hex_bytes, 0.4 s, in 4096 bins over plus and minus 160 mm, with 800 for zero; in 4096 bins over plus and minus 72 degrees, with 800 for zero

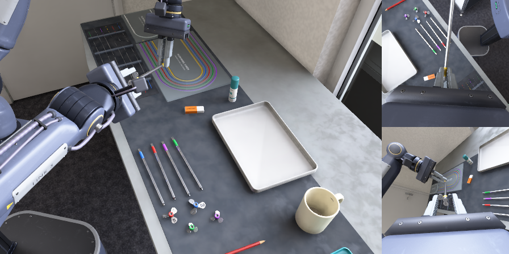R -120 490 567, 28 43 86, 46 73 -51, 35. L -67 560 729, -13 91 -40, -95 0 31, 7. Camera 777, 1 75 66, 100 -1 0

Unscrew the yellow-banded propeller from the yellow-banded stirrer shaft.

8037FD7FC80D80669D8B7800800800800800800FFF
